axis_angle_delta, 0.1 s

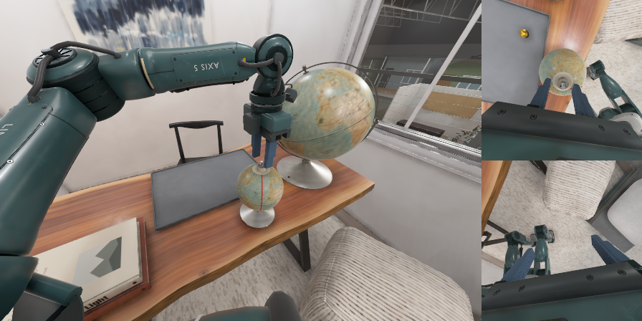R 278 -371 1011, 0 0 -100, 0 -100 0, 110. L 448 36 978, 1 -1 -100, -76 -66 0, 42. Base. Head 12 35. Camera 115 18 1200, 80 17 -57, 21 -98 0

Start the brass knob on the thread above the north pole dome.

right position: 0.0 0.0 0.0
left position: 2.2 0.8 2.3; rotation: -0.01 0.05 1.00 10.0
base: 0.0 0.0 0.0
